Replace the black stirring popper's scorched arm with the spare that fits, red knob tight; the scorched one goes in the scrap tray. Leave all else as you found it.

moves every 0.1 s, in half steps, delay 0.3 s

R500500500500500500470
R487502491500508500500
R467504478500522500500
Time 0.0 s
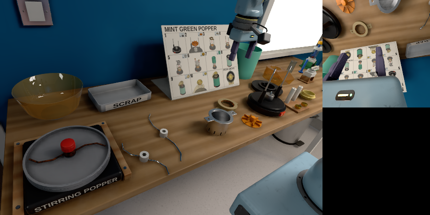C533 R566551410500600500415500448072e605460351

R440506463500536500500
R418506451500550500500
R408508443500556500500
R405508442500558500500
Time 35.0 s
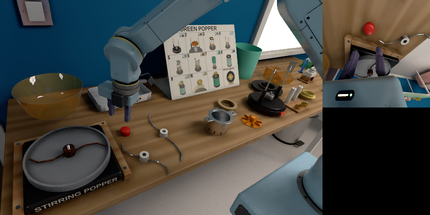C533 R483588364500600500589500455042e549489354

R426500415500546500500
R443498434500538500500
R458500453500526500500
R474498471500516500500
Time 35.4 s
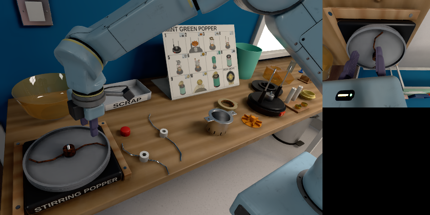C533 R466586344500600500566500425042e539495339

R485500484500510500500
R493500493
hold
hold
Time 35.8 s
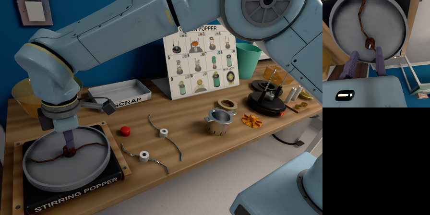C533 R458586334500600500551500414042e533503330

R500500500
R500504500
R498524501
R498544504
R497544507
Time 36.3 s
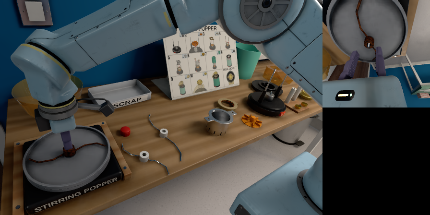C533 R458586334500600500550500414042e532503330

R497528507
R498512504
hold
hold
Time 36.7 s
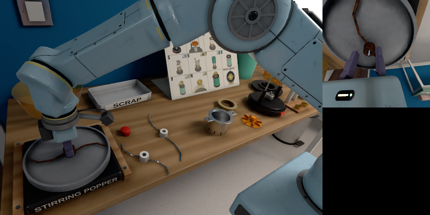C533 R457594335500600500550500414042e530507331

R500500500500500500460
R500500500500500500460
R500500500500500500460
hold
hold
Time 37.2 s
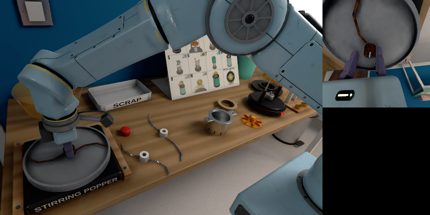C533 R457595335500600500550500414040e530508331

hold
hold
hold
R500486500
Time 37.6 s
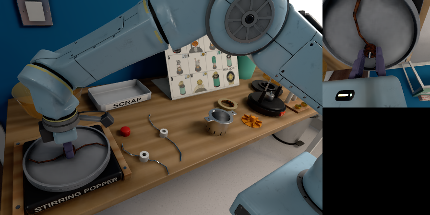C533 R457595335500600500550500414025e530508331

R500466500
R501440502
R502426511
R512444547
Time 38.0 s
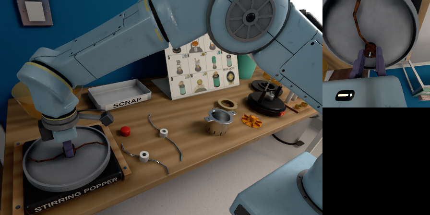C533 R457591335500600500550500414025e531507331

R520476587500498500500
R526500607500496500500
R528512606500496500500
R527516604
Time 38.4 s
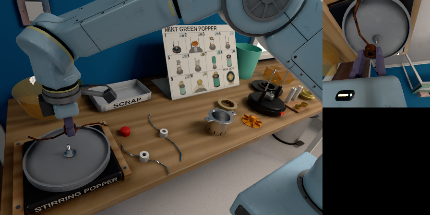C533 R459580342500600500551500414025e534501333

R527516609500498500500
R527516609500496500500
R526516607500496500500
R527516609500496500500
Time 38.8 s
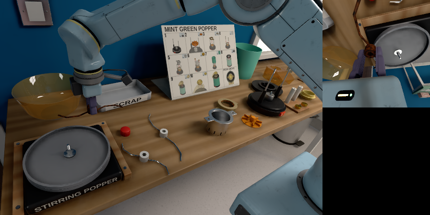C533 R465583369500600500553500415025e538501349

R528516606
R527518609501498502500
R524520604501498502500
R525524598500498500500
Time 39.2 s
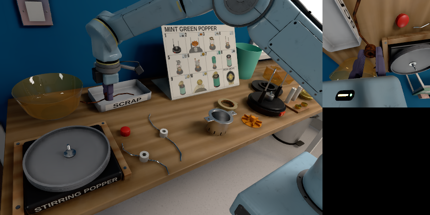C533 R471586390500600500555500417025e540504359

R522524586
R516518561
R509510537
R504504517
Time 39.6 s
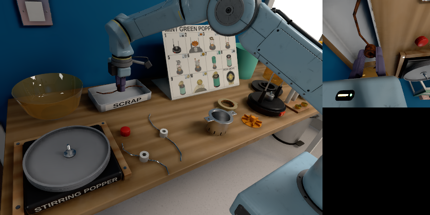C533 R476591412500600500556500417025e542512372

hold
hold
hold
R500526500
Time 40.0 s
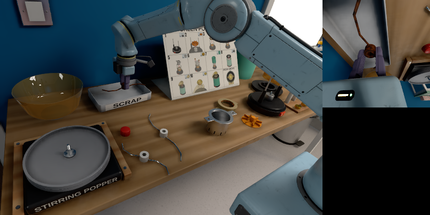C533 R478593419500600500556500417025e543517377

R500550500
R500554500
R500540500
R502530499
R500522500500500500512
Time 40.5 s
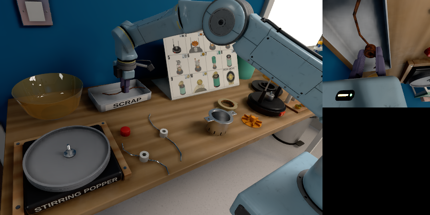C533 R478598419500600500556500417025e542519378

R500510500
hold
hold
hold
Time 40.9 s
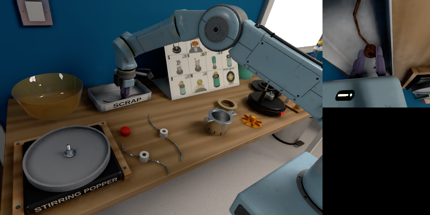C533 R478606419500600500556500417029e541523379

hold
R502478496
R506454487500502500500
R513438461500512500500
R520442432500526500500e511414447
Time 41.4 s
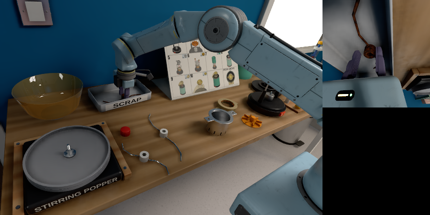C533 R478606419500600500556500417037e541523379

R526462407502536499500e510412431
R528486392502542499500
R530500388500544500500
R533500386499546498500
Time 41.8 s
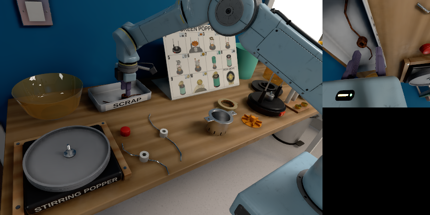C533 R481594408500600500545500410037e544505368

R532498387499546498500
R530500388500546500500
R531500390500544500500
R530500392499544498500
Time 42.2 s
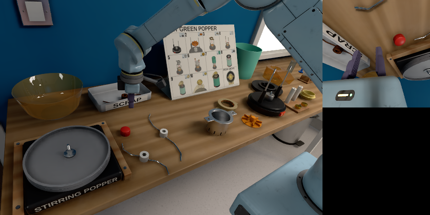C533 R487593387500600500517500401037e546494357

R528500396499544498500
R529502401500540500500
R524508423500532500500
R513516451500522500500
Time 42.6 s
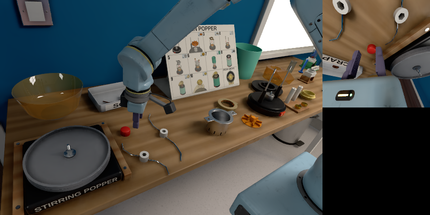C533 R494593362500600500483500402037e548486340

R507520474500512500500
R504516488
R501510497499500498500
hold
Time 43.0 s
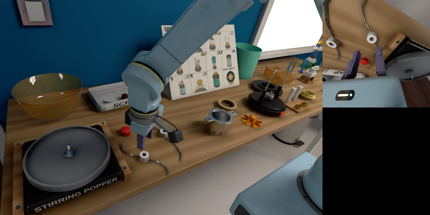C533 R499595345499600500459500409037e549482328

hold
hold
R498526501e484516494
R498550504501502502500e471530500
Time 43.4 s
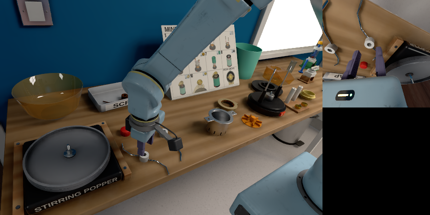C533 R499597344500600500457500410037e548483328

R499548506
R504528509500500500500
R505514504
R501506502
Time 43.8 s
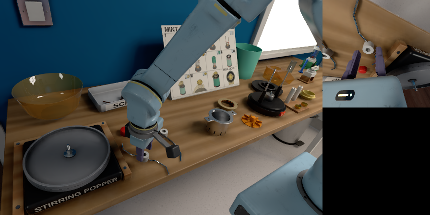C533 R499605345500600500456500410037e544488328

hold
R500500500500500500463
hold
hold
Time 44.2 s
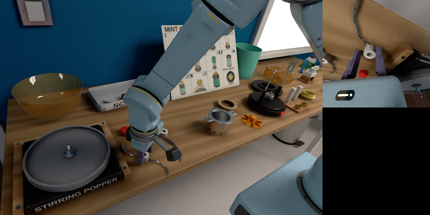C533 R500607345500600500457500410037e543489329

hold
hold
hold
hold
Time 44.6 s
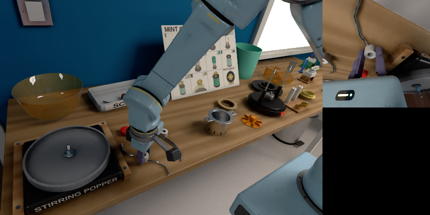C533 R500607345500600500457500410026e543489329

hold
R498472501
R498442501
R497414499500498500500
R488408496500492500500
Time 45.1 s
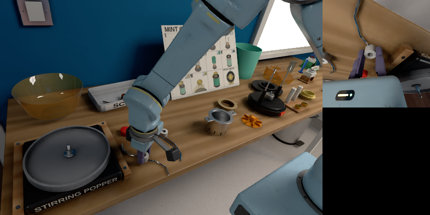C533 R500606345500600500457500410025e543489329

R456424488500472500500
R426456481500452500500
R408482479499442498500
R404494476500438500500
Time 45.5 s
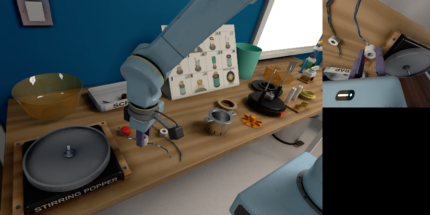C533 R497588345499600500462500408025e552480327

R404502476500436500500
R408504479500438500500
R417504482498448501500
R434502486499458503500
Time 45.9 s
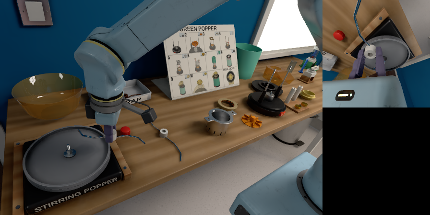C533 R477584340500600500505500400025e545486328

R453500490499470503500
R470502493500480500500
R481502496500486500500
R486500497500492500500
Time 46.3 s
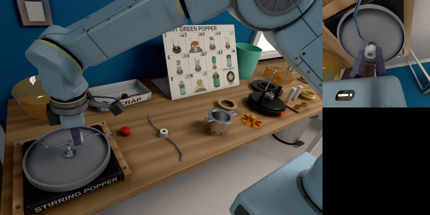C533 R461584336500600500542500409025e536499330

R494500499500496500500
hold
hold
hold
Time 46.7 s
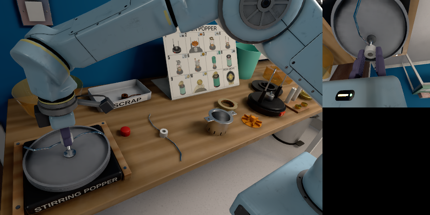C533 R457584335500600500550500413025e533503330

R500508500
R501518502
R501526502
R500530500
R500530500
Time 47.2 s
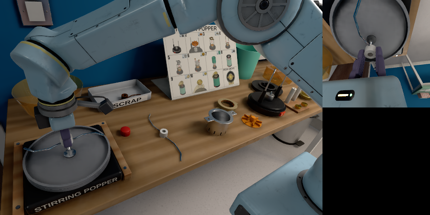C533 R457586335500600500550500413025e532504330

R500528500
R500522500
R500518500500500500517
hold
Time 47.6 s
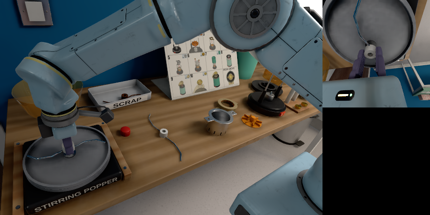C533 R457593335500600500550500413025e530507331

hold
R500500500
hold
hold
